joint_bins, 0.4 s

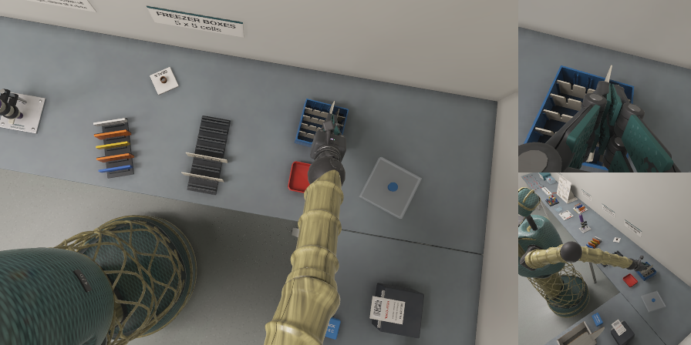R joints 124 14 26 91 64 -3 72, 949 -21 913, 56 47 -68, 64 -77 0, 1. Torso joints 573. Camera 625 -121 1907, 8 10 -99, 82 -57 1

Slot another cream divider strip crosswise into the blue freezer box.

115 149 153 131 117 145 115 0 128
